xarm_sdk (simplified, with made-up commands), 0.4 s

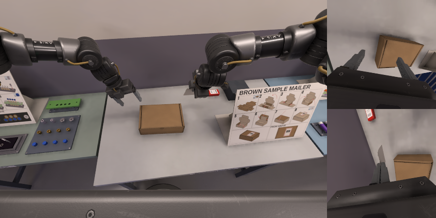R 578 -148 215, 53 3 -85, -85 -7 -53, 0. L 550 164 157, 1 -31 -95, 5 -95 31, 90. Base. Head 0 54. Camera 123 0 688, 58 0 -81, 0 -100 0
right.set_servo_cartesian([577.7, -148.1, 215.0, -148.2, -0.4, -85.8])
right.set_gripper_position(1)
left.set_servo_cartesian([550.3, 164.2, 156.9, 161.9, 0.0, 2.8])
left.set_gripper_position(699)
base.move(0.0, 0.0, 0.0)
head.move(0.0, 54.5)

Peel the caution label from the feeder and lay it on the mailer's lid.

right.set_servo_cartesian([538.3, -51.4, 199.4, -143.4, -0.3, -86.4])
right.set_gripper_position(3)
left.set_servo_cartesian([550.2, 164.3, 156.9, 161.9, 0.0, 2.9])
base.move(0.1, 0.0, 0.0)
